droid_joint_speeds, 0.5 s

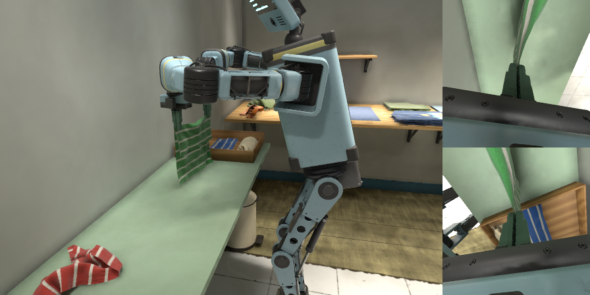R joints 116 10 -95 97 100 -86 6, 411 23 242, 0 1 -100, 98 -18 0, 2. L joints 112 50 -91 108 95 -93 -43, 455 247 245, 0 1 -100, -98 18 0, 2. Torso joints 485. Base. Camera -32 1307 548, 27 -91 -32, -96 -28 -3

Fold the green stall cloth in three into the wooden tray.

[0.17, 0.27, 0.10, 0.02, 0.18, -0.18, -0.48, 0.98, 0.24, -0.25, 0.06, -0.03, 0.25, -0.13, 0.52, 0.97, -0.003, 0.000, 0.000, 0.000]
